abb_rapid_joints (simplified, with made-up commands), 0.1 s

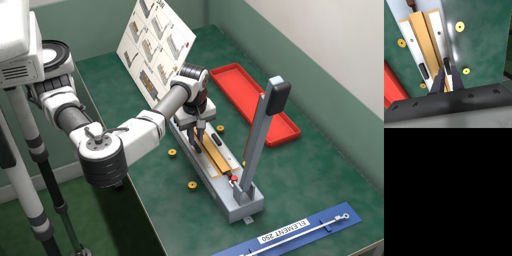R joints 80 98 -90 130 -84 84 -50, 597 -95 102, 0 0 -100, -99 -16 -1, 17. Torso joints 575. Base. Camera 359 -1028 1055, 17 71 -69, 96 -27 -3
MoveAbsJ [80.1,98.2,-90.4,129.8,-84.0,84.1,-49.9], v10, fine, tool0;
g_MoveTo 16.6;
Set_torso [574.9];
Set_base [0.0,0.0,0.0];

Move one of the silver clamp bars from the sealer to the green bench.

MoveAbsJ [79.8,97.5,-92.0,129.8,-85.6,83.4,-49.7], v80, fine, tool0;
